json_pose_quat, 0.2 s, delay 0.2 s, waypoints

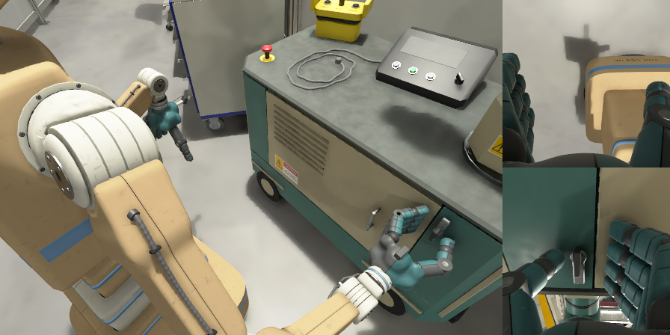R 511 -627 599, 96 -27 0, 27 96 1, 56, tips 0 -43 181, 43 39 184, 14 39 184, -14 39 184, -43 39 184. L 390 242 519, -8 0 -100, 0 -100 0, 156, tips 0 97 180, 43 -93 183, 14 -93 183, -14 -93 183, -43 -93 183. Camera -23 -551 1303, 48 45 -75, 62 -78 -7
{"right": {"position": [0.511, -0.627, 0.599], "rotation": [0.701, 0.099, 0.700, -0.092], "gripper": 0.056, "thumb": [0.000, -0.043, 0.181], "index": [0.043, 0.039, 0.184], "middle": [0.014, 0.039, 0.184], "ring": [-0.014, 0.039, 0.184], "little": [-0.043, 0.039, 0.184]}, "left": {"position": [0.390, 0.242, 0.519], "rotation": [0.001, -0.999, 0.000, 0.038], "gripper": 0.156, "thumb": [0.000, 0.097, 0.180], "index": [0.043, -0.093, 0.183], "middle": [0.014, -0.093, 0.183], "ring": [-0.014, -0.093, 0.183], "little": [-0.043, -0.093, 0.183]}}

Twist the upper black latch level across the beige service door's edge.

{"right": {"position": [0.504, -0.630, 0.599], "rotation": [0.701, 0.093, 0.702, -0.086], "gripper": 0.034, "thumb": [0.000, -0.031, 0.181], "index": [0.043, 0.026, 0.184], "middle": [0.014, 0.026, 0.184], "ring": [-0.014, 0.026, 0.184], "little": [-0.043, 0.026, 0.184]}, "left": {"rotation": [0.000, -0.999, 0.001, 0.038]}}
